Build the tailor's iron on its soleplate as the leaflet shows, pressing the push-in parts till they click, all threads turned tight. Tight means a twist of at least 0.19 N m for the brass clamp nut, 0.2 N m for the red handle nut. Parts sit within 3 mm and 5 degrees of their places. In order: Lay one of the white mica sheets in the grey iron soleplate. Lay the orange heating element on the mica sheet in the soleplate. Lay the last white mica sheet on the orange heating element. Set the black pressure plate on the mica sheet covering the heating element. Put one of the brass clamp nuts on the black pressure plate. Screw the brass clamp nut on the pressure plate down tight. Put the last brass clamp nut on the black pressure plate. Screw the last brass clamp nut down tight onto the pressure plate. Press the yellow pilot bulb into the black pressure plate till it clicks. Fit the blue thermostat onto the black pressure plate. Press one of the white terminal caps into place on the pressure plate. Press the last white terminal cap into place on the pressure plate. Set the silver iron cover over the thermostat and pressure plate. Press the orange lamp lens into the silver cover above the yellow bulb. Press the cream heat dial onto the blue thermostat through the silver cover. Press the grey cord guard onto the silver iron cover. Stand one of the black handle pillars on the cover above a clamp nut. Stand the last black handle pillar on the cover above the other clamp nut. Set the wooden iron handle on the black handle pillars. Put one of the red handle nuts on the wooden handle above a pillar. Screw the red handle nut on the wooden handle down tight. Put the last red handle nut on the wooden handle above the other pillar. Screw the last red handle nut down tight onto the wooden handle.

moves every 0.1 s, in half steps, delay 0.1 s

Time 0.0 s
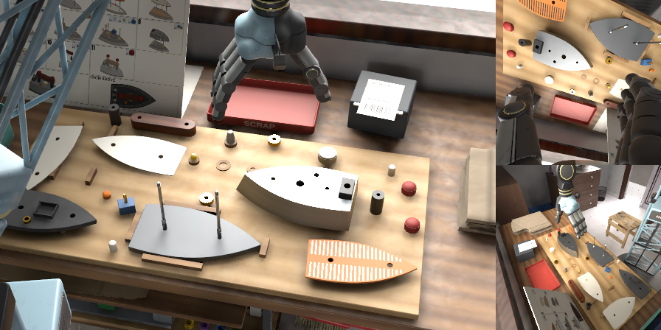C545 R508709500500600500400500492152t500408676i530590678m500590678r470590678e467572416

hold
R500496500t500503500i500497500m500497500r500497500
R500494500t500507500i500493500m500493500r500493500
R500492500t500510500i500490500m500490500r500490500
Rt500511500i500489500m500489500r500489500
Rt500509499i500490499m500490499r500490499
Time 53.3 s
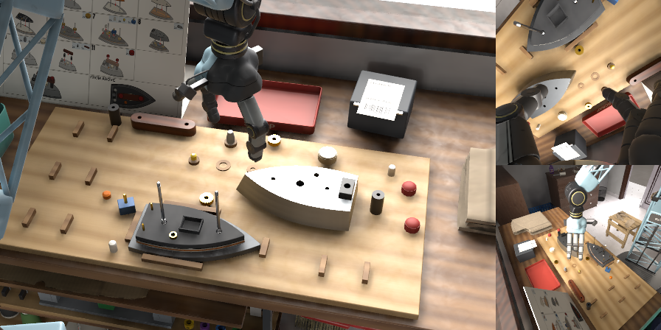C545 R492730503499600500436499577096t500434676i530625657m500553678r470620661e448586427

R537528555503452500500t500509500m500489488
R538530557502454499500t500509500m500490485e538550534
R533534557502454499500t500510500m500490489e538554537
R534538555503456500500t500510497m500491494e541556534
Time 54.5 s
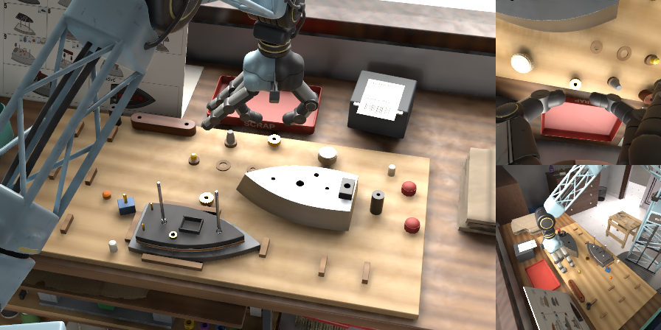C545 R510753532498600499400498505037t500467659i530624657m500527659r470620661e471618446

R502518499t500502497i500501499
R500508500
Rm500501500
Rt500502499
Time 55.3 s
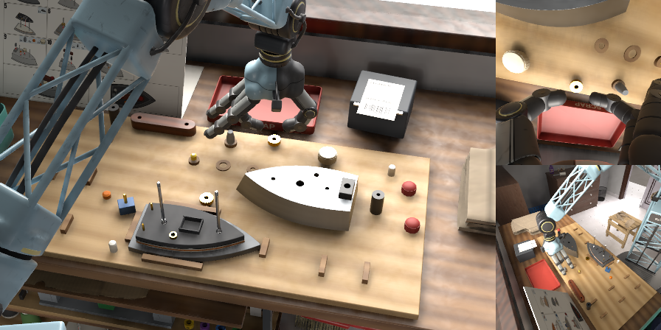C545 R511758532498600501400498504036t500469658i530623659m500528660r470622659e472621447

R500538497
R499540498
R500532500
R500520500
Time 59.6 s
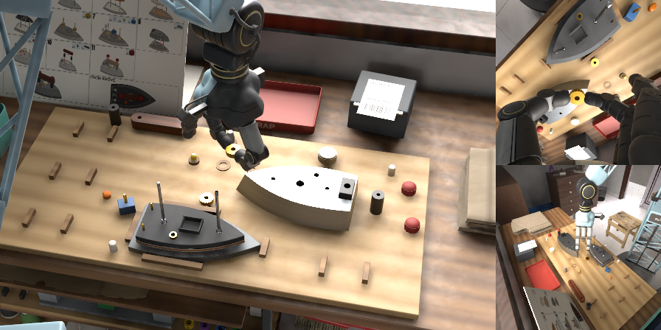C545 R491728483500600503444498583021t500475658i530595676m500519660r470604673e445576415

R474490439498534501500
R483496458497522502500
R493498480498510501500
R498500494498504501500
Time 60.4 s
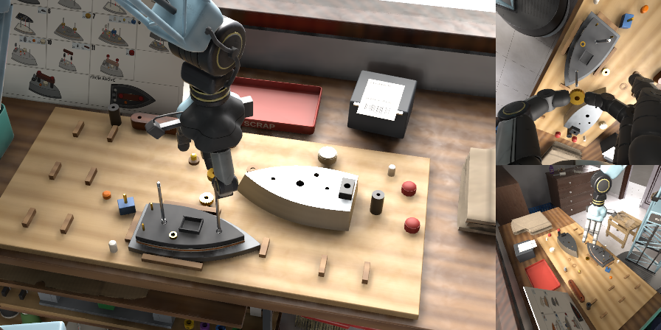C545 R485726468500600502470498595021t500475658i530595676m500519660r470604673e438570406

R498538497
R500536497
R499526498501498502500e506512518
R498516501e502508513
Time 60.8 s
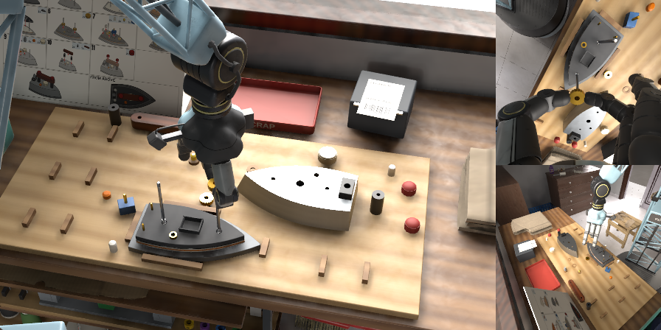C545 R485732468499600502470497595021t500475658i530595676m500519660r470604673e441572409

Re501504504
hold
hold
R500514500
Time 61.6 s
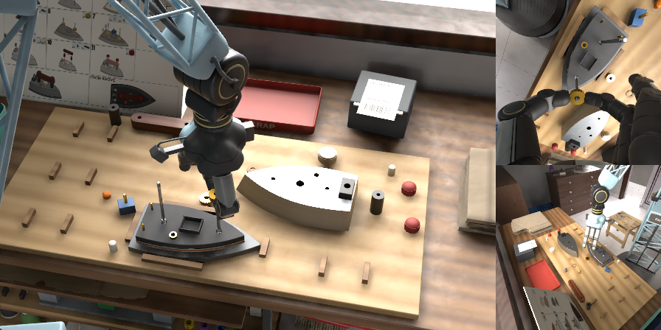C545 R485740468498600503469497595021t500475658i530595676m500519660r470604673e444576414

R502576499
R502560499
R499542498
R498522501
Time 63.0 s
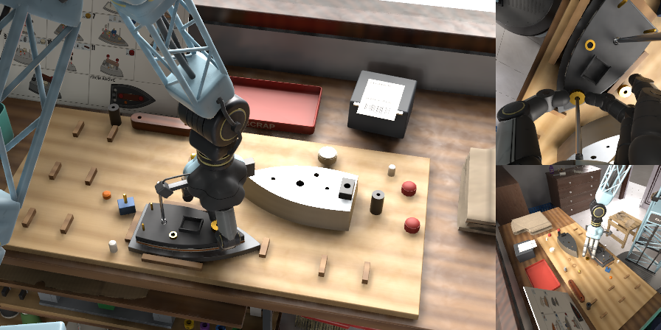C545 R485758468498600503469497595023t500474658i530595676m500520660r470604673e453586425

Rt500498500i500502499m500501500r500500501
Rt500496500i500504498m500504500r500501499
Rt500496500m500505499r500502498
Rt500498500i500509496r500508495
Rt500501500i500516491m500502500r500512492
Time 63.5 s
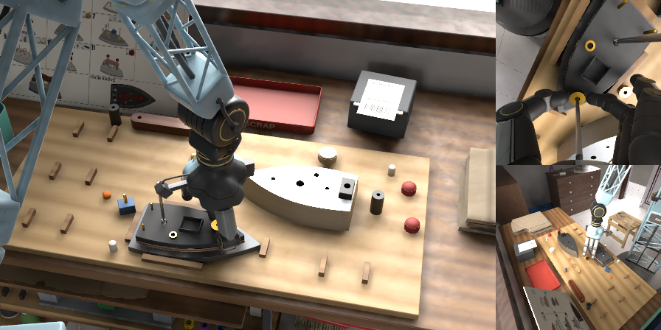C545 R485758468499600503469497595029t500471658i530598675m500524660r470601675e453586425

Ri500516490r500518487
Ri500513491r500512491
R500496500i500511491
R500492500499500498500i500510492r500506495
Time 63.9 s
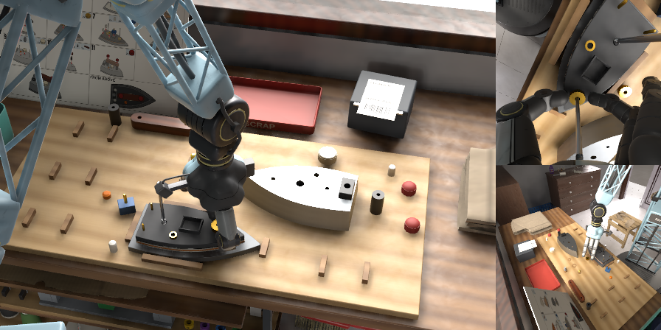C545 R485758468499600503469497595031t500472658i530614666m500526660r470612667e453586425

R501486502r500512490
R501480502500500497500i500504496
R501482502500502497500
Ri500501499r500504497
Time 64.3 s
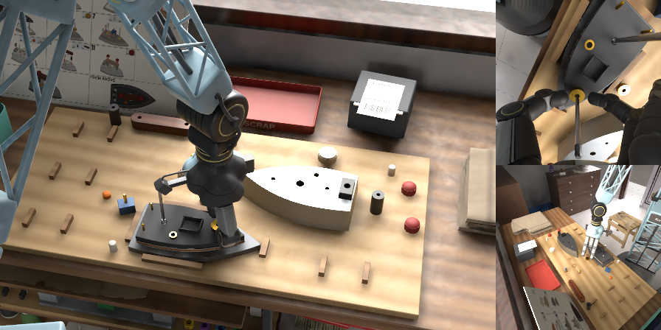C545 R485756468500600503469497595031t500472658i530624658m500526660r470621660e451585424

hold
hold
hold
Rt500502500m500498500
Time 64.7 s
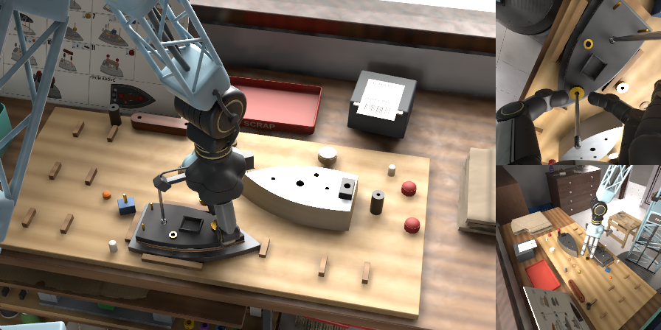C545 R485754468500600503470498595031t500472658i530625657m500526660r470624657e450584424

Rt500505500m500495500
Rm500495500
Rt500504500m500495500
Rt500503500m500495500
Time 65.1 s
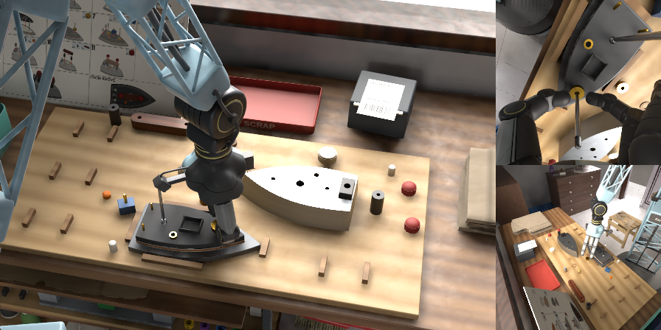C545 R485754468500600503470498595022t500476658i530625657m500521660r470624657e450584424

Rt500503500m500496500
Rt500503500m500497500
Rt500504500
Rt500501499i500499501m500497499r500499501
Rt500501500i500499500m500499500r500501500
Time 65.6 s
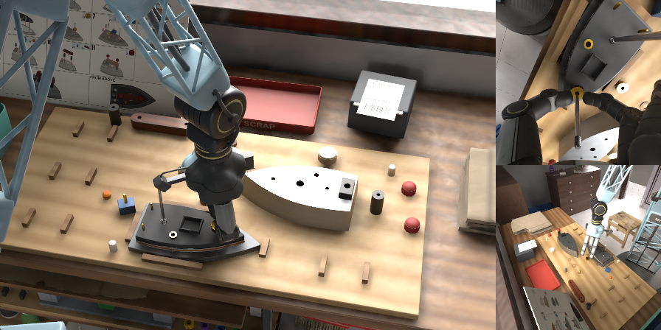C545 R485754468500600503470498595014t500480658i530625657m500517660r470624657e450584424

Rt500500499m500498499
Rt500501500i500501499m500501500
hold
hold
Ri500501499r500503497
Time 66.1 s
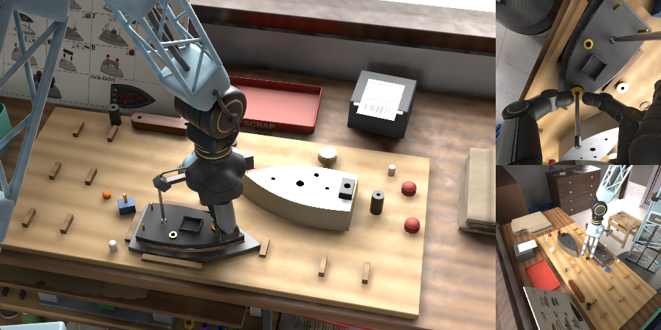C545 R485754468500600503470498595013t500481658i530626656m500516660r470625657e450584424

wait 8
R500504500501500502500
R500510500503506500500
R503514500503546500500
R501514502503590500500
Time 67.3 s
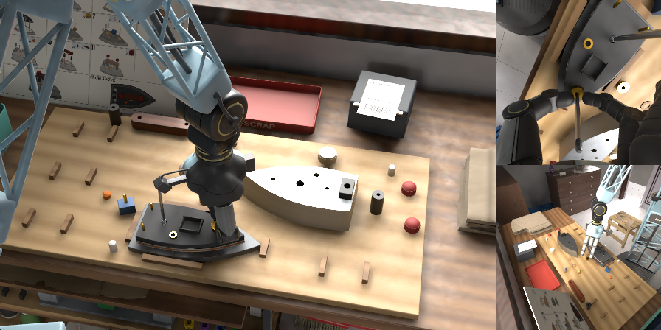C545 R485755468500600504473496596012t500481657i530626655m500516659r470625657e451584424

R500512500500616500500
R500512500500622500500m500501502
R500510500500620500500
R501510502502618499500
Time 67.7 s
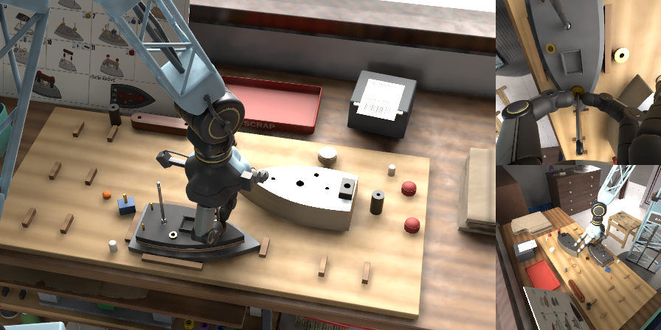C545 R486756468502600503549496587011t500481656i530626655m500515658r470625657e442585430

R501510502499616498500e431524552
R501510502499614498500e430530553
R501510502499610498500e433532551
R501510502500608497500e439534549
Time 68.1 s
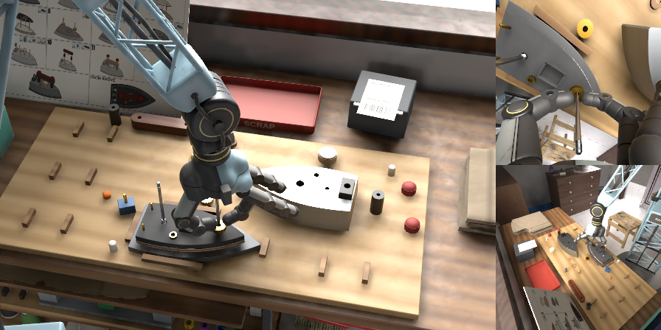C545 R486756467504600501596496526010t500481656i530626655m500515658r470625657e430589438

R501510502500606497500e441536547
R501510502499606498500e442540546
R501510502499606498500e445544544
R501510502499604498500e448544544
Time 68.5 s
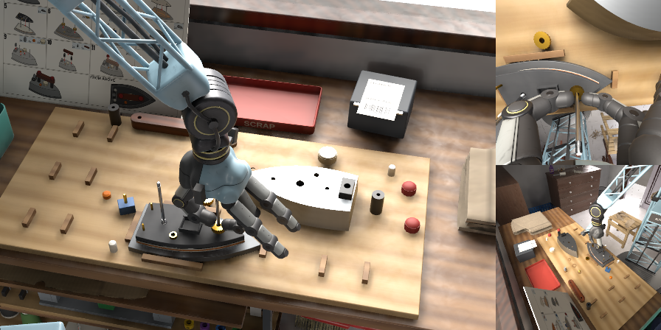C545 R486756467503600498589496455010t500481656i530626655m500515659r470625657e418594446

R501510502499604498500e451546542
R501510502500602500500e455546539
R500510500500602500500
R500510500499602498500
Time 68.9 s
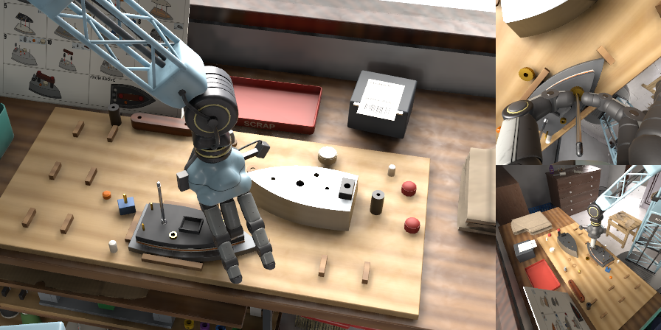C545 R485756467501600497538497408010t500482656i530626655m500515658r470625657e408602453

R500510500497602500500
R500510500500602500500
R500506500500600500500
R500502500500598500500e471540525
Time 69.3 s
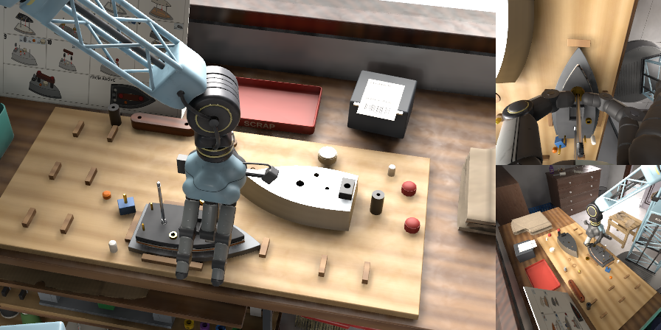C545 R485756467499600497469497405010t500482656i530626655m500515658r470625657e401609458

R500498500498564501500
R499496498498494501500
R499494498500432500500
R502494499500404500500
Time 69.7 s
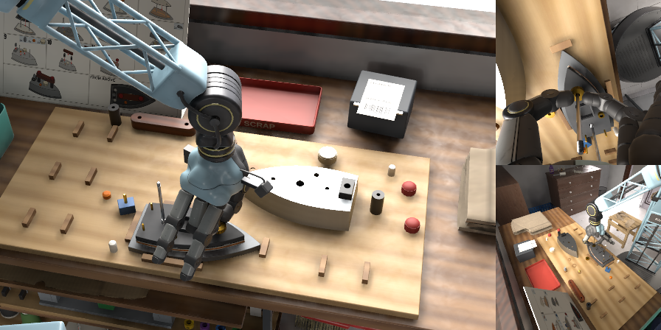C545 R485755467498600497448496414012t500481657i530626655m500516660r470625657e397613460

R502498499500400500500r500503497
R501500502500400500500e528466477
R501500502500398500500
R500498500500398500500
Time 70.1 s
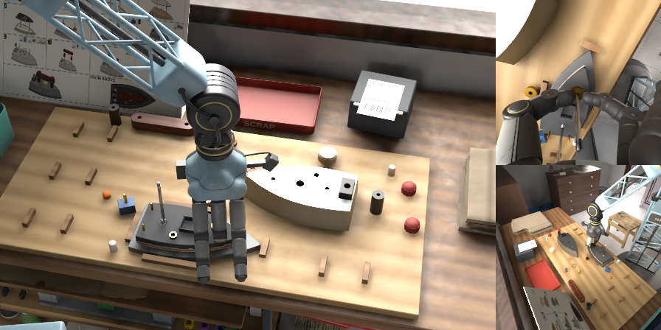C545 R486755467501600496515496401012t500481658i530626655m500516660r470625656e403605455

R503498500500398500500r500503497
R503500498500398500500
R502500499499398498500
R501500502500398500500r500503497
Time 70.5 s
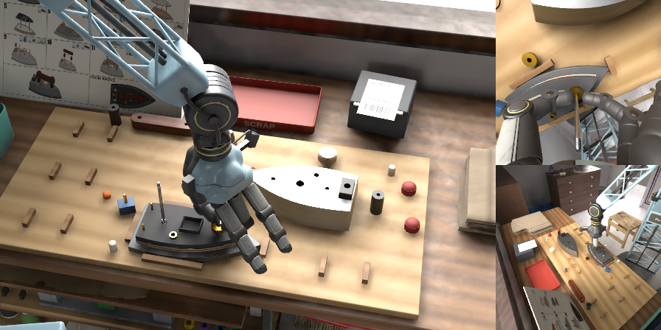C545 R486755467503600497577496436012t500481658i530626655m500516660r470626655e412598449

R500500503500396500500
R501500502500396500500r500502498e552472466
R498500501500394500500
R498498501500394500500
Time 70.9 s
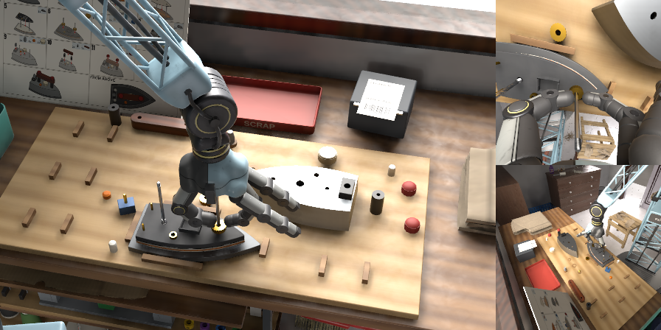C545 R486755467505600500600495503012t500481658i530626655m500516660r470628653e422591442

R501500502500392500500
R501500502500392500500
R498500501498388501500
R497498500498386501500
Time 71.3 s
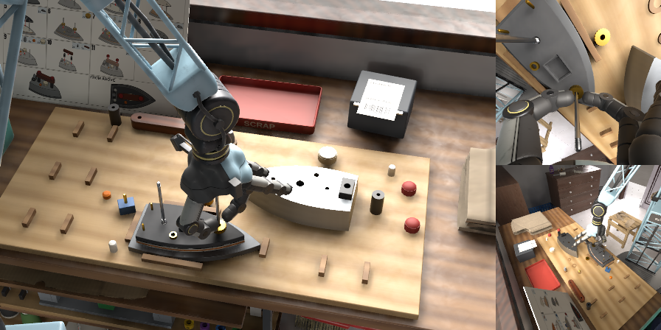C545 R486755468504600503570495571012t500481658i530626655m500516660r470629653e433586434

R497500500500384503500
R497500500501384502500
R500500500501382502500
R499504498500382500500e553502470
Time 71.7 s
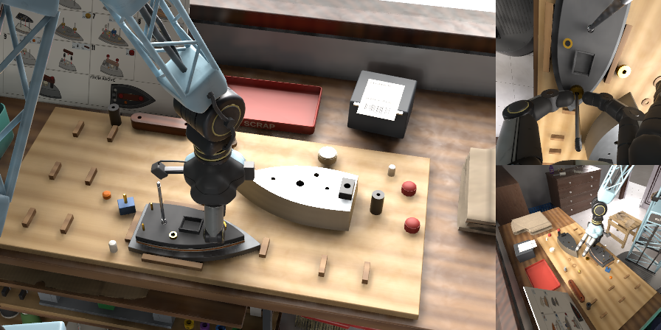C545 R485755468501600504496496600012t500481658i530626655m500516660r470629653e446584427

R499510498498410501500
R498514501500492500500
R500514500500572500500
R501512502500616500500
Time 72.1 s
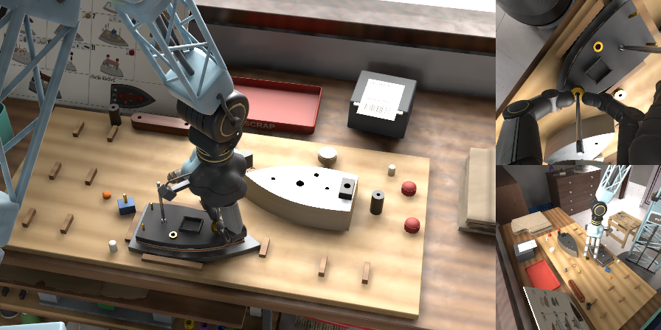C545 R485756468500600504460496592011t500482656i530626655m500516659r470629653e453584423

R501512502500624500500m500502502
R500512500502622499500m500501502
R500510500502620499500
R501510502500620500500
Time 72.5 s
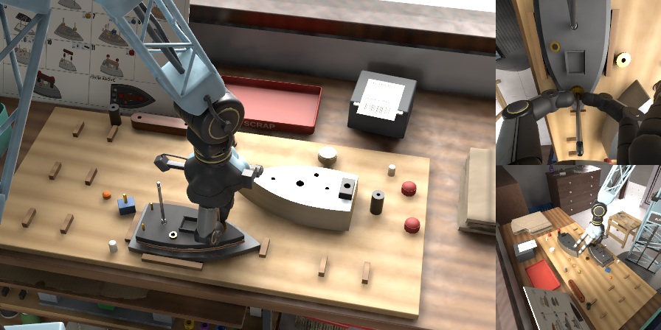C545 R486756468503600504540496592010t500482656i530626655m500515658r470629653e443585429

R501510502500618500500e434524552
R501510502499614498500e433528553
R501510502500612497500e435530549
R501510502500612497500e436534548
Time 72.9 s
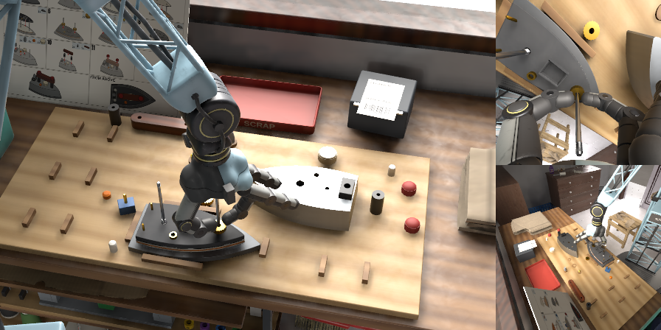C545 R486756467504600501593496536010t500481656i530626655m500515658r470629653e431588437

R501510502500610497500e438538547
R501510502499608498500e441540547
R503510500499608498500e442542546
R503510500499608498500e447546545
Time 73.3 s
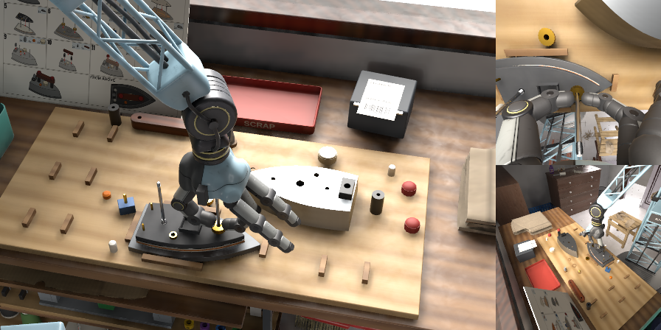C545 R486756467503600498593496464010t500481656i530626655m500515658r470629653e419594445

R501510502500606497500e447546543
R501510502500606497500e450548540
R501510502499604498500e456548538
R503510500500602500500e462548536
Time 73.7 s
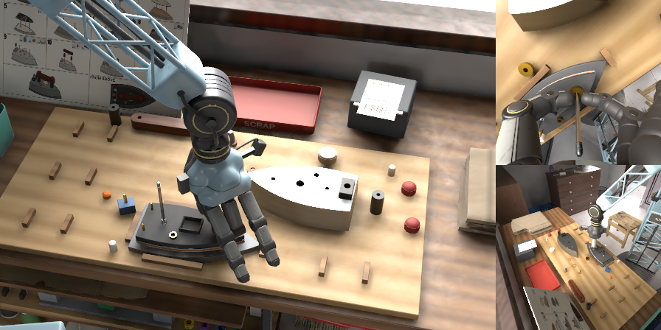C545 R485756467502600497546496411010t500482656i530626655m500515658r470629653e408601452

R503510500500602500500
R503510500499602498500
R501508502499602498500
R501504502500602500500
